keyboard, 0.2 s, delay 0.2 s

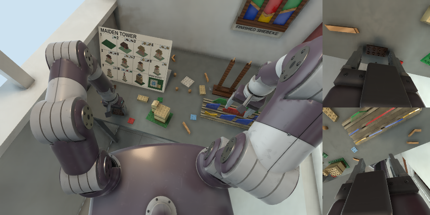R 321 570 294, 0 100 1, 85 0 -53, 71. L -244 765 388, 0 100 0, 98 0 -18, 75. Base. Camera 789, 0 88 47, 100 0 0

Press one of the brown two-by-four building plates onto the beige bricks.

-
